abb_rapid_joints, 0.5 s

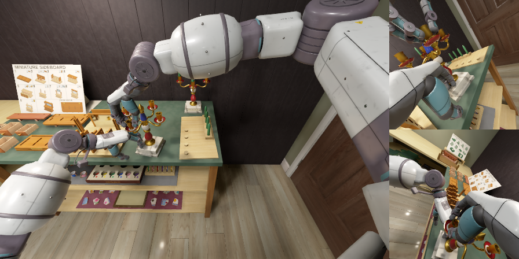R joints 139 37 -110 106 89 -44 24, 733 9 226, 1 -1 -100, 66 75 0, 20, tips 22 37 153, 34 77 154, 8 78 154. L joints 65 28 -31 94 79 -65 -41, 769 40 43, 13 -34 -93, -30 88 -36, 61, tips 22 -17 153, 30 -99 154, 6 -99 154. Torso joints 418. Base. Head -24 40. Camera 217 -35 561, 71 -32 -63, -41 -91 0
T_ROB_R: MoveAbsJ [138.6,36.8,-109.5,106.1,88.6,-44.1,23.8], vmax, fine, tool0;
T_ROB_R: g_MoveTo 20.0;
T_ROB_R: Set_thumb [21.7,37.5,152.8];
T_ROB_R: Set_index [33.7,77.4,154.0];
T_ROB_R: Set_middle [8.4,78.4,154.2];
T_ROB_L: MoveAbsJ [65.4,28.4,-31.1,94.0,79.3,-65.1,-41.5], vmax, fine, tool0;
T_ROB_L: g_MoveTo 61.0;
T_ROB_L: Set_thumb [21.5,-17.3,153.2];
T_ROB_L: Set_index [29.7,-98.6,154.1];
T_ROB_L: Set_middle [5.6,-98.7,154.4];
Set_torso [417.8];
Set_base [0.0,0.0,0.0];
Set_head [-24.2,39.5];

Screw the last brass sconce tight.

T_ROB_R: MoveAbsJ [125.8,35.1,-94.5,91.9,117.9,-58.8,-38.5], vmax, fine, tool0;
T_ROB_R: g_MoveTo 21.0;
T_ROB_R: Set_thumb [21.7,36.5,152.8];
T_ROB_R: Set_index [33.7,77.3,154.0];
T_ROB_R: Set_middle [8.3,78.1,154.1];
T_ROB_L: MoveAbsJ [65.9,28.1,-32.3,92.7,78.3,-66.2,-40.9], vmax, fine, tool0;
T_ROB_L: g_MoveTo 57.9;
T_ROB_L: Set_thumb [21.5,-16.7,153.2];
T_ROB_L: Set_index [29.6,-98.8,154.1];
T_ROB_L: Set_middle [5.8,-91.7,155.3];
Set_base [0.0,-0.1,0.0];
